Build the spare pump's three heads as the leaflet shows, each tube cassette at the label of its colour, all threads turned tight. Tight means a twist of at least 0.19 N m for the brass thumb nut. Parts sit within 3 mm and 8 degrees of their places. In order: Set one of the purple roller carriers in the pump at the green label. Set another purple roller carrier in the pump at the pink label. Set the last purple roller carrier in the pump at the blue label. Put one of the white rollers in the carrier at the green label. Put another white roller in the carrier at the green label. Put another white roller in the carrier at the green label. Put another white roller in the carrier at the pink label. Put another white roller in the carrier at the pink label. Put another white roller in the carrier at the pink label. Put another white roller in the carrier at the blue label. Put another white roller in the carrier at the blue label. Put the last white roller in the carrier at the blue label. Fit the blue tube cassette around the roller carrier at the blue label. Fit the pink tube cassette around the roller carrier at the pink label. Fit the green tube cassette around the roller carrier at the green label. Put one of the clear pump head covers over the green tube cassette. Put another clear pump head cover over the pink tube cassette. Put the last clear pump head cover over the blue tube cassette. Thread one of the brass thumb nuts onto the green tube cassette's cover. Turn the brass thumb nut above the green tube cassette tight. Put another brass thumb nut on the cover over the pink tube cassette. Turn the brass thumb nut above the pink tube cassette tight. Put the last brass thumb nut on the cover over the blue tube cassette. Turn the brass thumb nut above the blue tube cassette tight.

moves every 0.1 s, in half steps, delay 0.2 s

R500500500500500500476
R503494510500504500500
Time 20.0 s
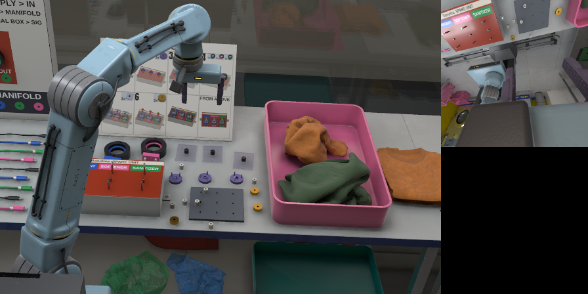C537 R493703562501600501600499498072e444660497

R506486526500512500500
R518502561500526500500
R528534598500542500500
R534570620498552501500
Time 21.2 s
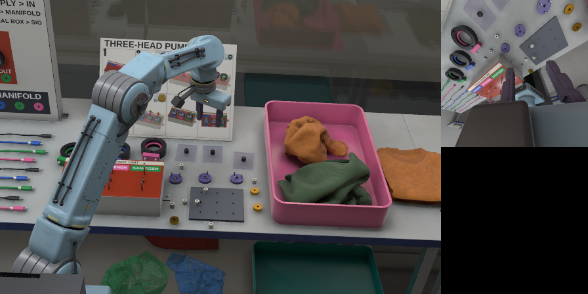C537 R503744596500600500586500449048e459680529

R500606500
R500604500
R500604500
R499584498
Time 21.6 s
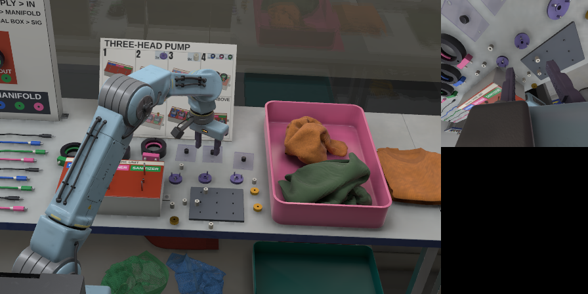C537 R503769596500600500586500449048e462686533

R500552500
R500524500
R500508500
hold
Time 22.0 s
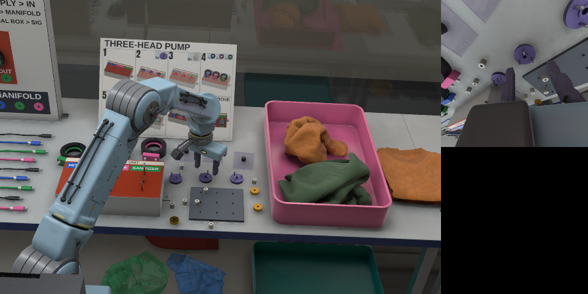C537 R503782596500600500586500449048e464690537

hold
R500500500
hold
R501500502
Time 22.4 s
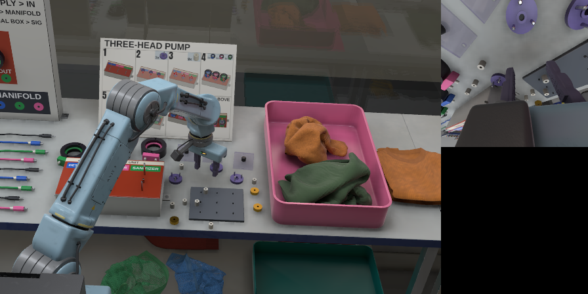C537 R503782596500600500586500449048e464690537

R506494508
R513488520
R525492541
R536500558
R535508552
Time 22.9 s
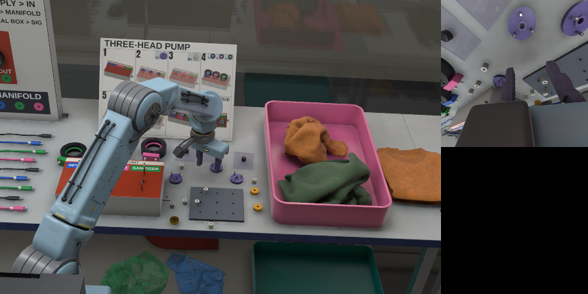C537 R506780600501600500586500449048e465694539

R522510534
R510506515
hold
hold
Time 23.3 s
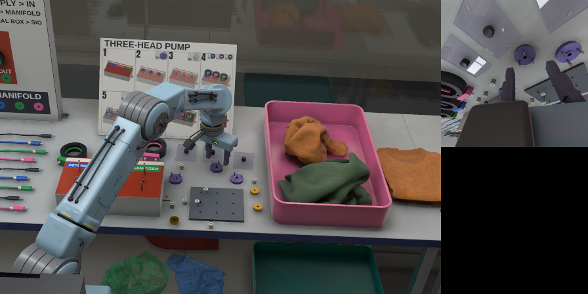C537 R511782608500600500586500449048e469703544

R501502502
R502504504
R502506504
R500508500
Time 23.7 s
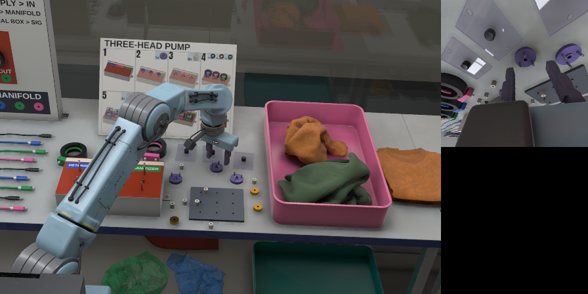C537 R511782609500600500586500449048e469704545

R500514500
R500522500
R500526500
R500524500
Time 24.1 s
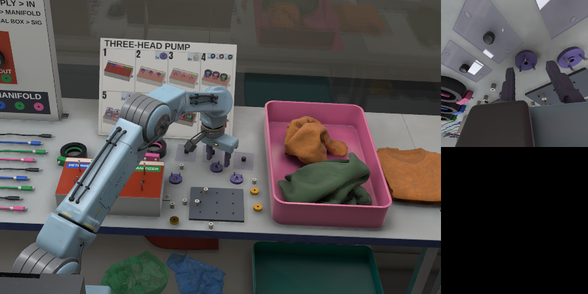C537 R511785609501600500586500449048e469705545

R500518500
R500514500
hold
hold
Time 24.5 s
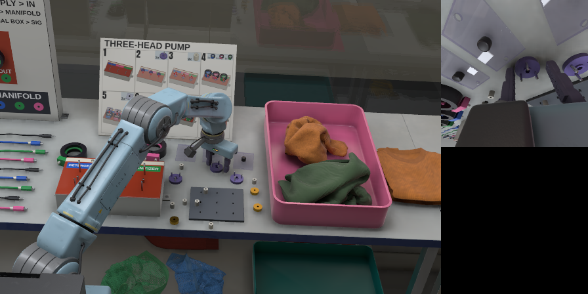C537 R511790609500600500586500449048e470707546

hold
R500500500500502500460
R500500500500502500460
R500500500500500500460
R500500500500498500461
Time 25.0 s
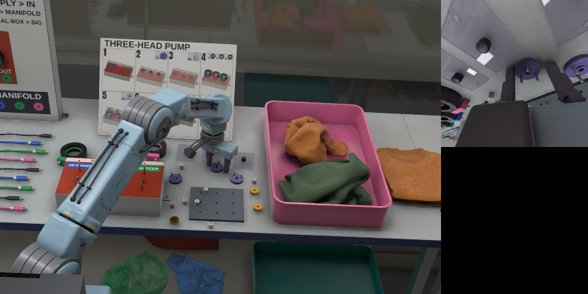C537 R511790609500600500586500448045e470707546

hold
hold
R495492496
R488478490500498500500
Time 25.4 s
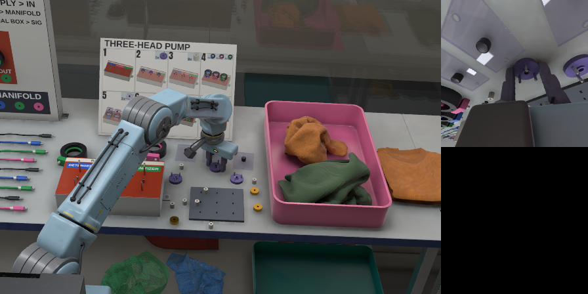C537 R511790609500600500586500449036e470707546

R467448474500490500500
R437414451500482500500
R416388433500476500500
R408380426500472500500
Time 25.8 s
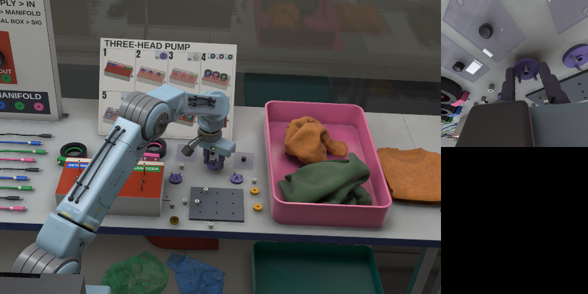C537 R506782605500600500588500453036e465694540

R404386421498472501500
R401408420498472501500
R401444420498470501500
R400488419498470501500
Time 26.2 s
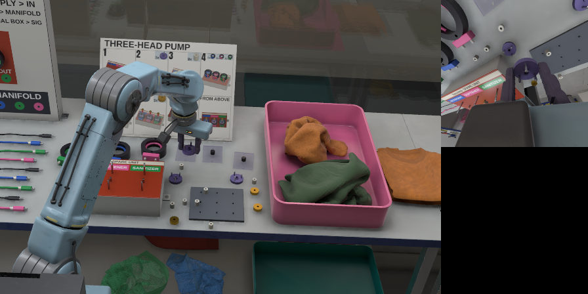C537 R485757588501600501596499472036e449670520

R407526424498472501500
R428560442498478501500
R453574461498486501500
R477556482500494500500
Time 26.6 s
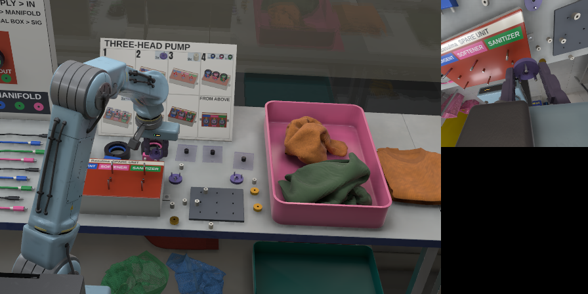C537 R465757572501600501600499493036e440662508

R493530495500498500500
R500512500e511504503
hold
hold
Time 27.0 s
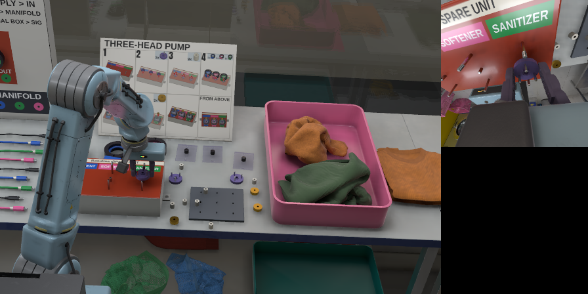C537 R460768568500600500600500498036e442664510

hold
R502504499
R503510496
R501516497500498500500
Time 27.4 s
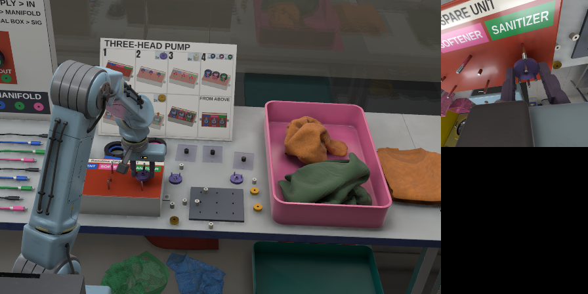C537 R461768568500600500600500497036e442664510

R500520500
R500518500
R500512500
R500506500
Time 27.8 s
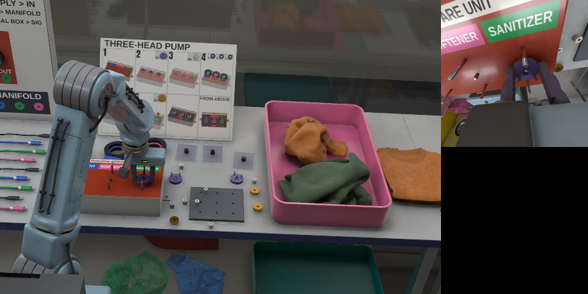C537 R461772568500600500600500498036e443665512

hold
hold
R500500500500500500510
R500500500500500500509
hold
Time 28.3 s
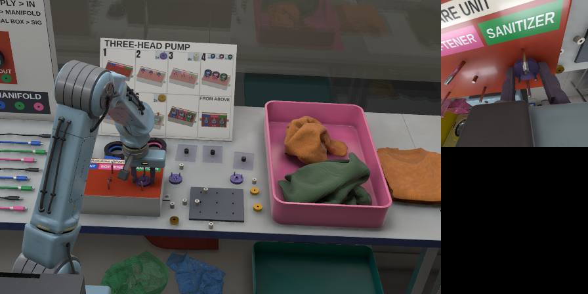C537 R461773568500600500600500498036e443665512

hold
hold
hold
R497496499
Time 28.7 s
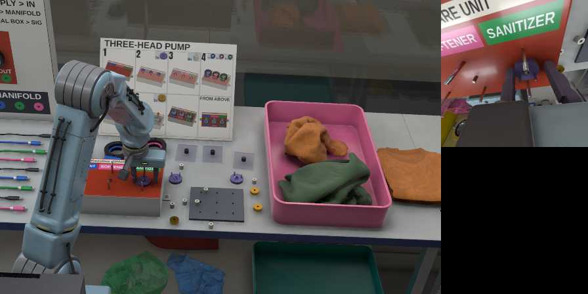C537 R461773568500600500600500498046e443665512

R497480499
R501462502500504500500
R513436516497518499500
R529422535494536501503
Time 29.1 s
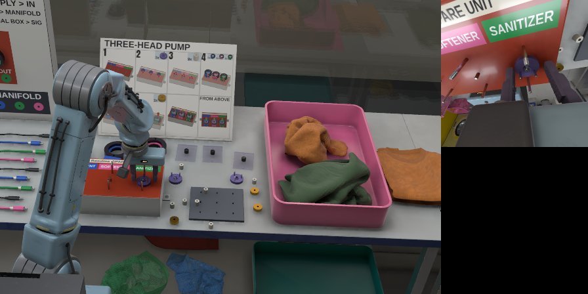C537 R460768568500600500600500497046e442664510

R552448563490564503500
R574490588485590505500
R580542599485600510500
R577576593488598511500
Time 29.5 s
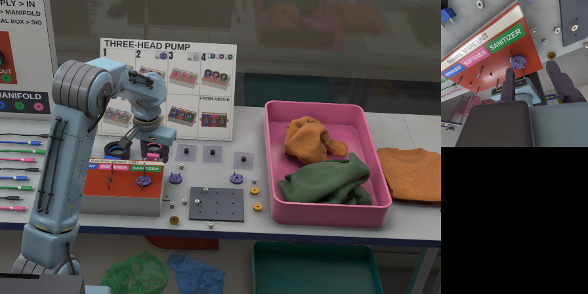C537 R471757581497600493588500453049e445668518

R558598569493574508500
R533598542496542505500
R514570518499520503500
R505544506
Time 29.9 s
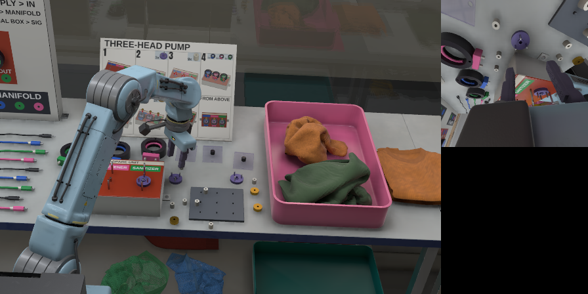C537 R484776596486599491551500414049e455687538

R501518497
hold
R500502500
hold
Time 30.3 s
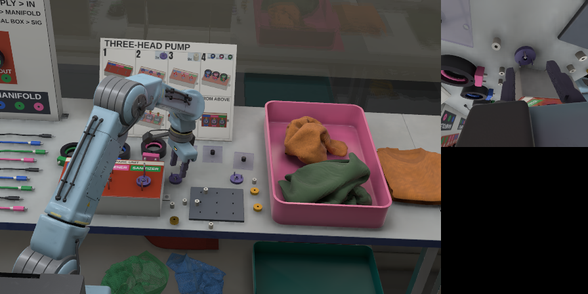C537 R484782597485599492548500412049e457690540

hold
R500504500
R497510499
R497518499
R497522499
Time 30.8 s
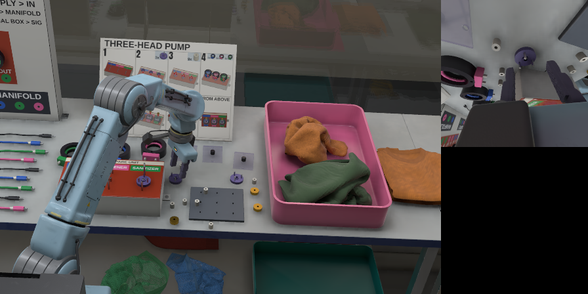C537 R484783597485599492548500412049e457690541

R496526497
R496524497
R496520497
R497514499
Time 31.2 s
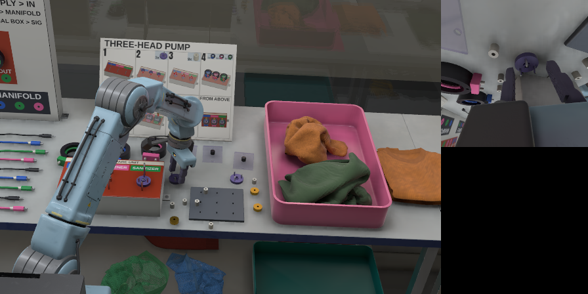C537 R483788596485599492549500413049e457692542

hold
hold
hold
R500500500500500500460
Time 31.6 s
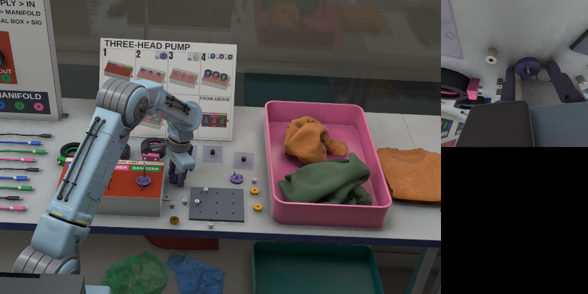C537 R483790596485599492548500413049e457693543

R500500500500500500460
R500500500500500500460
R500500500500500500460
R500500500500500500490
R500500500500500500490
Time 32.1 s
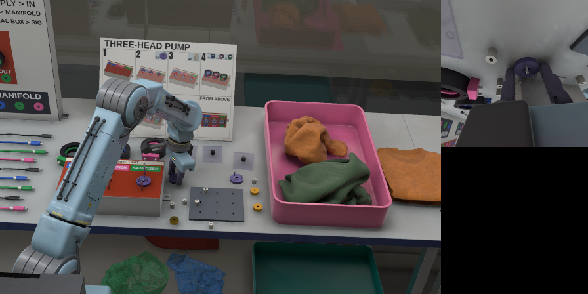C537 R483790596485599492548500413038e457693543

R500490500500500500490
R500476500
R499444498
R496406497500498500500
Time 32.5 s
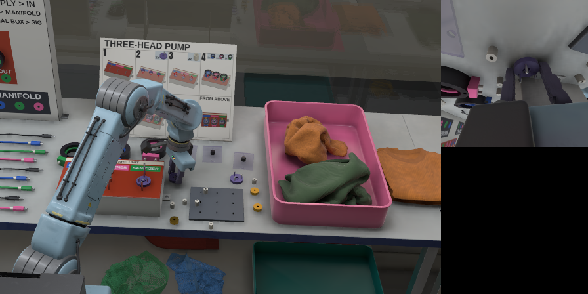C537 R483787596485599492548500413038e457691542

R477376485500484500500
R444370466500462500500
R415388447500444500500
R397420434498432501500
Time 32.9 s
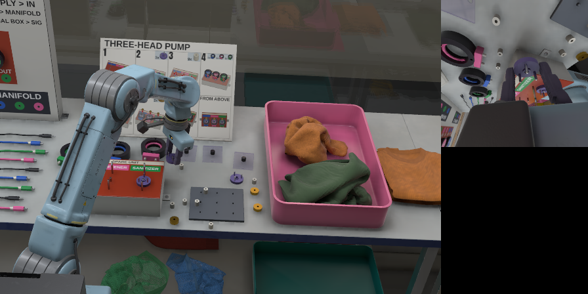C537 R477763592487599491560501420038e450679531

R390462430498424501500
R387498428498422501500
R390534430497426499500
R405566441499436498500
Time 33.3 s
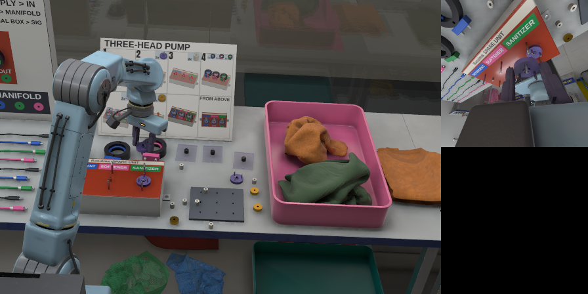C537 R454753577494599485593500463038e438666515

R433572458500454500500
R467552479499478503500
R490528494501492502500
R497512499500498500500
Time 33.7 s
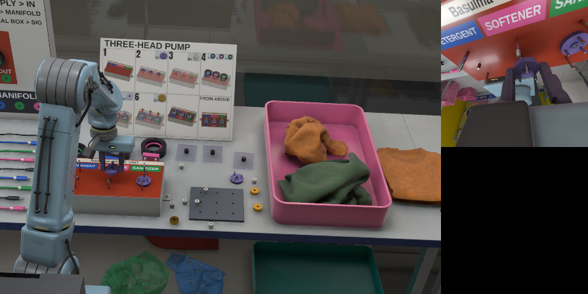C537 R439766568500599483600500497038e433664514

hold
hold
hold
R502504499
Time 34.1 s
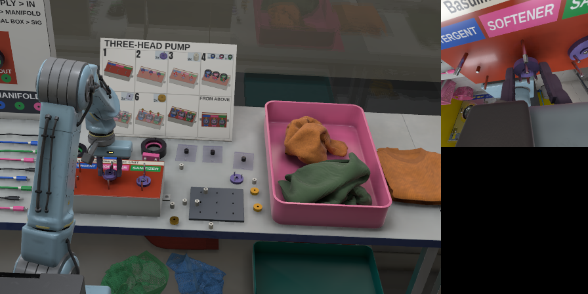C537 R438768568500599483600500498038e433665515

R500510500
R500516500
R500520500
R500518500
R500512500
